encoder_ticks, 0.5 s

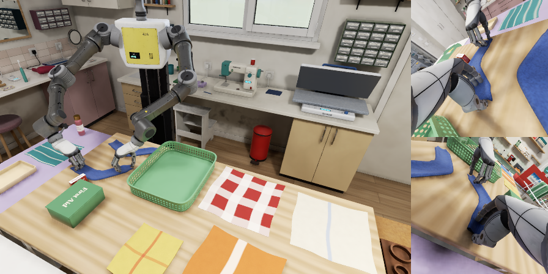R joints 55 33 -58 53 99 -49 -57, 750 -195 877, 2 4 -100, 38 92 4, 34, tips 14 26 134, 25 76 135, 6 76 135, -11 76 131. L joints 60 28 -76 64 87 -31 -23, 739 50 877, 4 -6 -100, -48 88 -7, 46, tips 14 -20 134, 25 -82 136, 6 -82 135, -11 -82 131. Torso joints 876. Base. Camera 1617 494 1658, -83 -5 -55, -7 100 2
2668,2424,1393,2652,3175,1485,1404,34,14,26,134,25,76,135,6,76,135,-11,76,131,2732,2365,1182,2776,3041,1692,1781,46,14,-20,134,25,-82,136,6,-82,135,-11,-82,131,876,0,0,2048

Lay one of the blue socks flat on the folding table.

2670,2407,1402,2618,3185,1480,1380,13,15,31,134,25,67,135,6,68,135,-11,67,131,2729,2347,1192,2744,3062,1690,1749,24,14,-26,134,25,-70,136,6,-72,135,-11,-73,131,874,0,0,2048
